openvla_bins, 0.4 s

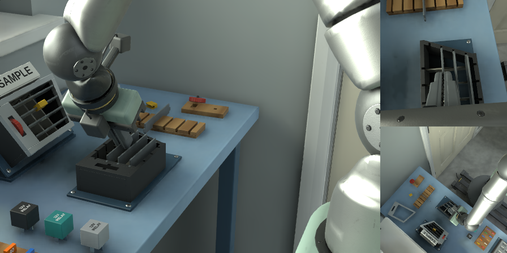R -109 21 989, 20 54 82, 92 17 -34, 2. Base. Camera 487, 2 -91 -41

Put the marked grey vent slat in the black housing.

128 128 128 128 128 128 29 128 128 128
